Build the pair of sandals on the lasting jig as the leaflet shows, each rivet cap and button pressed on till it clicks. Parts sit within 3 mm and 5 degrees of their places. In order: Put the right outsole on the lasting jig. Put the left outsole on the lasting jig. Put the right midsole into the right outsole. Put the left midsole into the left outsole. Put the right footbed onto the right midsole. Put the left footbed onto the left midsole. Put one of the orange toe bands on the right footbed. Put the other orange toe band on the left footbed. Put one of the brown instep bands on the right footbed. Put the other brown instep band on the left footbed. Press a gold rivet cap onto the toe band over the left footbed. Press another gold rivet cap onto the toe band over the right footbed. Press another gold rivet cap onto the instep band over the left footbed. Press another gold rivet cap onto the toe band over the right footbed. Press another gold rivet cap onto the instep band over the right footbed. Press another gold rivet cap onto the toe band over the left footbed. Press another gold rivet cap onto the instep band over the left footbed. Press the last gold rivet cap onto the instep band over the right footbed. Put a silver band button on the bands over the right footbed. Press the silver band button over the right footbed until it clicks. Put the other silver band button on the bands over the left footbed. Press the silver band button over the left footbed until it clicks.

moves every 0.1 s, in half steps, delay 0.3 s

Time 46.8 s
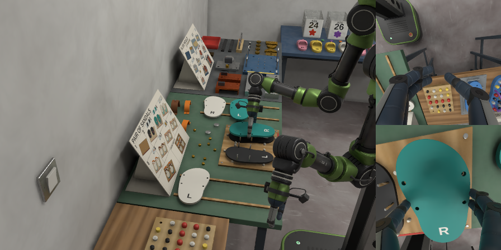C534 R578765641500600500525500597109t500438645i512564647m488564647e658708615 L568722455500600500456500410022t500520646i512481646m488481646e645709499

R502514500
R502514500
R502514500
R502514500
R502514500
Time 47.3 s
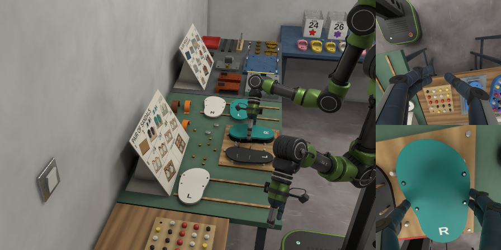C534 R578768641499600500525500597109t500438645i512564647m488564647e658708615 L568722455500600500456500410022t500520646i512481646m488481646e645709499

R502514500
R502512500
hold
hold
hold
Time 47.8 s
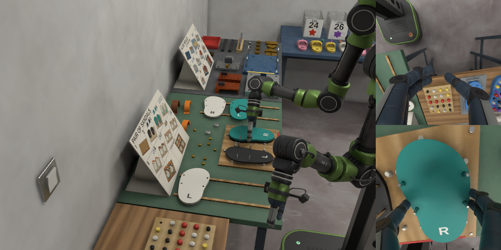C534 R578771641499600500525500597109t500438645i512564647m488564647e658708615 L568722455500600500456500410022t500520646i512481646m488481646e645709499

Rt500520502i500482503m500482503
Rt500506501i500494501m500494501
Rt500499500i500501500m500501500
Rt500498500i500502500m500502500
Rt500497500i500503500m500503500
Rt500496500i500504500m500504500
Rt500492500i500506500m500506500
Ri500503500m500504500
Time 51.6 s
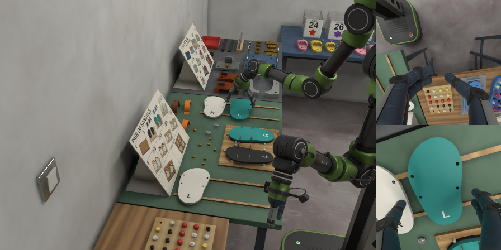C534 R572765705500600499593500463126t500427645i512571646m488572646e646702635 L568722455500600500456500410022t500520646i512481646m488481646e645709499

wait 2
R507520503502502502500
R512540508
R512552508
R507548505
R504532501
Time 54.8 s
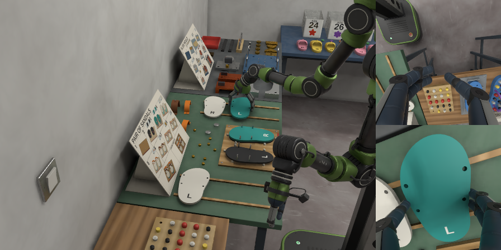C534 R574770706499600501593501463109t500437646i512563647m488564646e647703634 L568722455500600500456500410022t500520646i512481646m488481646e645709499

R504458353498430498500
R504470343498426500500
R505480338498424500500
R505486337498424500500
R505488335498424500500
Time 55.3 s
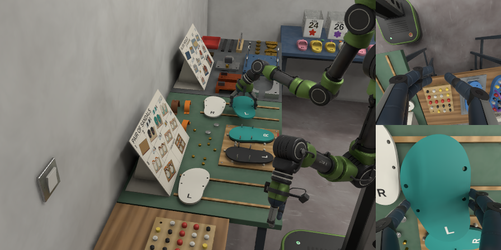C534 R574759682500600501600500500109t500437646i512563647m488564646e654707623 L568722455500600500456500410022t500520646i512481646m488481646e645709499

R505490335498424500500
R505492335498422498500
R505494335500422498500
R505498337498424498500
R504504341498426500500
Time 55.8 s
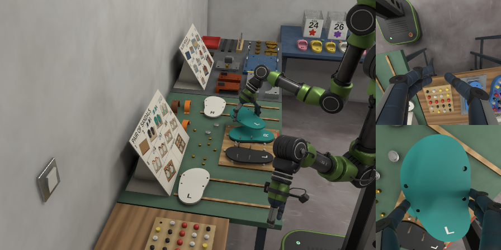C534 R574757650500600501587500550109t500437646i512563647m488564646e662709613 L568722455500600500456500410022t500520646i512481646m488481646e645709499

R502516353498432500500
R499524372498440500500
R498530401498452500500
R497532429496464501500
R499524460
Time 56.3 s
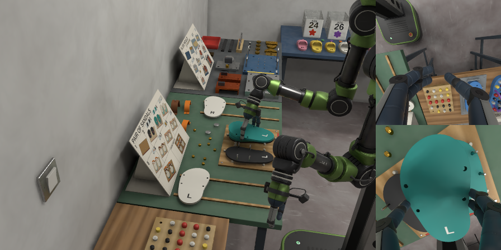C534 R574758622500600501556499583109t500437646i512563647m488564646e665709610 L568722455500600500456500410022t500520646i512481646m488481646e645709499

R500514480
R501504494498496500500
R502500498
R502500500
hold
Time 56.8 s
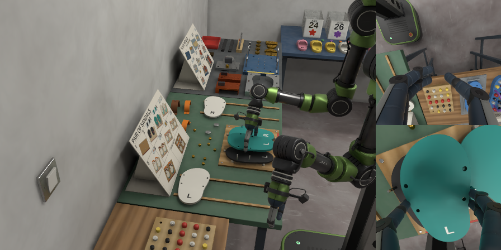C534 R573763610500600500539500592109t500437646i512563647m488564646e664709610 L568722455500600500456500410022t500520646i512481646m488481646e645709499

hold
R498500478
R494502458
R493504448
R494506454
R497504470498500502500
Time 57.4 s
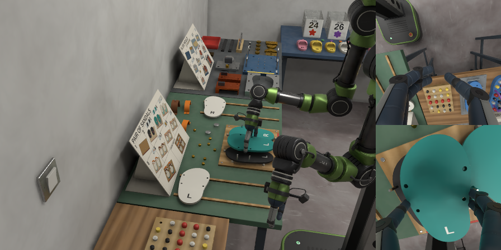C534 R572763609500600500539500592109t500437646i512563647m488564646e664709610 L568722455500600500456500410022t500520646i512481646m488481646e645709499

hold
hold
hold
hold
R502502500
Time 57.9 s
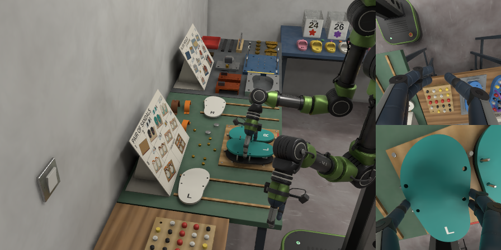C534 R571764602500600499539501592109t500437646i512563647m488564646e664709609 L568722455500600500456500410022t500520646i512481646m488481646e645709499

R502506502500498500500
R502510502
R502512502
R502516500
R502498500
hold
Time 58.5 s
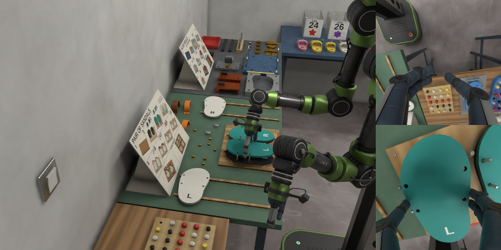C534 R571765602499600499538501593109t500437646i512563647m488564646e664709609 L568722455500600500456500410022t500520646i512481646m488481646e645709499

hold
hold
hold
hold
R500502502
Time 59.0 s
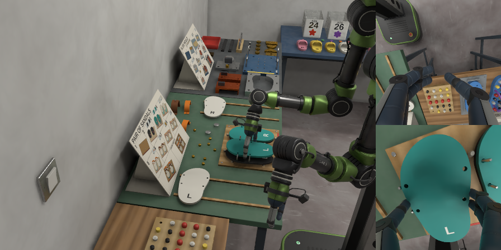C534 R571765602500600500538501593109t500437646i512564646m488564646e664709609 L568722455500600500456500410022t500520646i512481646m488481646e645709499

R500504502
R500504500
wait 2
R502504498
hold
R504504499
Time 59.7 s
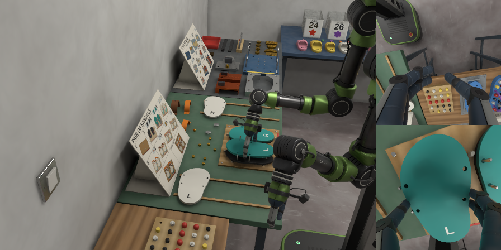C534 R571765602499600500538500593109t500437646i512564646m488564646e664709609 L568722455500600500456500410022t500520646i512481646m488481646e645709499

hold
R506504501
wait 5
R506504501498502500500
hold
hold
R505504503
hold
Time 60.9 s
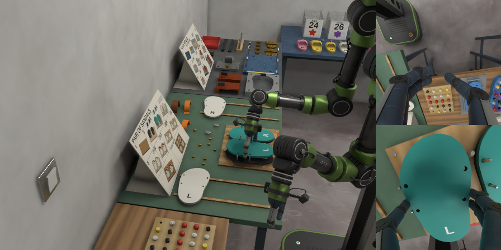C534 R571765602499600500538501593109t500437646i512564646m488564646e664709609 L568722455500600500456500410022t500520646i512481646m488481646e645709499

hold
R503504504
R500504502
hold
hold
hold
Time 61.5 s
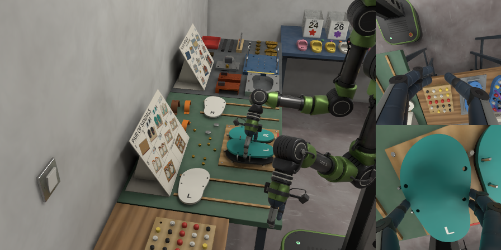C534 R571765602499600499538501592109t500437646i512563646m488564646e664709609 L568722455500600500456500410022t500520646i512481646m488481646e645709499

Rt500527502i500476503
hold
R502504502498500500500
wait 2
R498504502
R496506501
hold
R500506498498498500500
hold
R504504497
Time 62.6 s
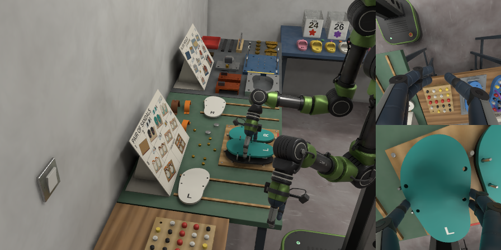C534 R571765602499600499539501592109t500437646i512563647m488564646e664709609 L568722455500600500456500410022t500520646i512481646m488481646e645709499

R506504497
R508506497
R508506499
hold
R508506501
hold
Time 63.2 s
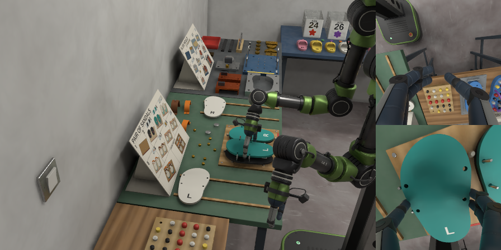C534 R571765602499600499538501592109t500437646i512564647m488564646e664709609 L568722455500600500456500410022t500520646i512481646m488481646e645709499

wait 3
R508506499
R510504498500502498500
R510504500
R509504503
R505504505
hold
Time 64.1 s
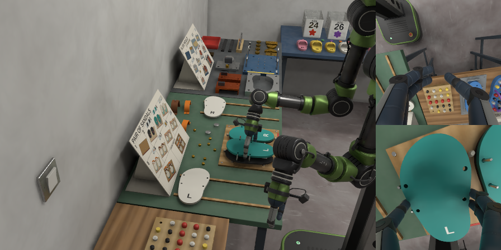C534 R571765602499600499538501593109t500437646i512564647m488564646e664709609 L568722455500600500456500410022t500520646i512481646m488481646e645709499

R501504504
R498504502
hold
R496504501
hold
